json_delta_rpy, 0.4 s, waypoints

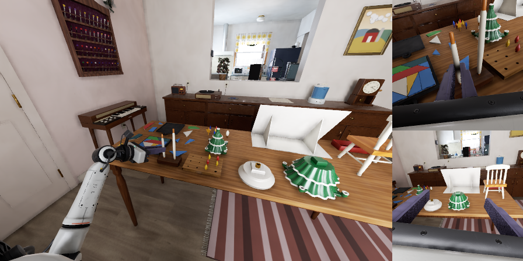R 324 -381 335, 90 41 -12, 38 -90 -22, 128. L 534 499 84, 92 -10 -39, -11 -99 0, 12. Base. Head 32 26. Camera 148 49 467, 76 48 -44, 53 -85 0

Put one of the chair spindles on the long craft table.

{"left": {"position": {"x": -26.5, "y": 0.0, "z": 48.9}, "rotation": {"roll": 0.6, "pitch": -0.3, "yaw": -0.3}, "grip": 0.00}, "head": {"pan": -0.1, "tilt": 0.0}}
